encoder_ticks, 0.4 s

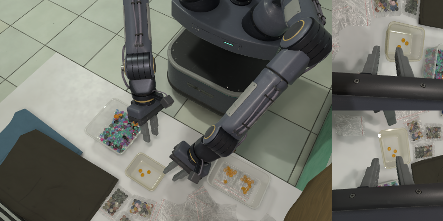R joints -9 65 17 62 -33 40 -54, 665 43 169, 32 32 -89, 95 -8 32, 28. L joints 11 67 11 60 -2 30 -6, 710 148 91, 41 -40 -82, 0 -90 44, 26. Torso joints 113. Camera 961 305 968, -42 -29 -86, -55 83 -1
1941,2791,2247,2750,1668,2499,1431,28,2177,2808,2177,2736,2024,2385,1980,26,113

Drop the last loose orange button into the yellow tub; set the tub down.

1941,2791,2247,2749,1668,2499,1431,28,2174,2755,2175,2773,2027,2402,1990,26,112
